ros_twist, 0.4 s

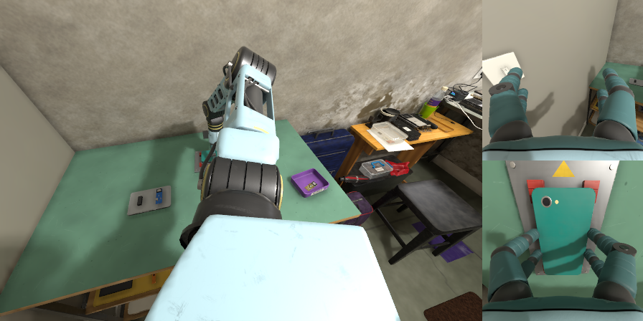R 216 -688 38, 1 5 -100, -25 97 5, 66, tips 19 -40 130, 19 43 131, -19 42 131, -19 -41 131. L 378 368 439, 84 -53 -7, -54 -83 -12, 112, tips 19 66 131, 19 -66 131, -19 -66 131, -19 66 131. Base. Head -85 45. Camera 58 -83 615, 6 -70 -71, -100 -9 0

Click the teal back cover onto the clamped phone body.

right_twist: {linear: {x: 0.005, y: 0.010, z: -0.008}, angular: {x: -0.11, y: 0.01, z: 0.00}}
right_gripper: {position: 0.051}
right_thumb: {thumb_x: 0.000, thumb_y: 0.000, thumb_z: 0.000}
right_index: {index_x: 0.000, index_y: 0.000, index_z: 0.000}
right_middle: {middle_x: 0.000, middle_y: 0.000, middle_z: 0.000}
right_ring: {ring_x: 0.000, ring_y: 0.000, ring_z: 0.000}
left_twist: {linear: {x: 0.000, y: -0.001, z: 0.000}, angular: {x: 0.00, y: 0.00, z: 0.00}}
left_gripper: {position: 0.112}
left_thumb: {thumb_x: 0.000, thumb_y: 0.000, thumb_z: 0.000}
left_index: {index_x: 0.000, index_y: 0.000, index_z: 0.000}
left_middle: {middle_x: 0.000, middle_y: 0.000, middle_z: 0.000}
left_ring: {ring_x: 0.000, ring_y: 0.000, ring_z: 0.000}
cmd_vel: {linear: {x: 0.000, y: 0.000}, angular: {z: 0.000}}
head: {pan: 0.00, tilt: 0.00}
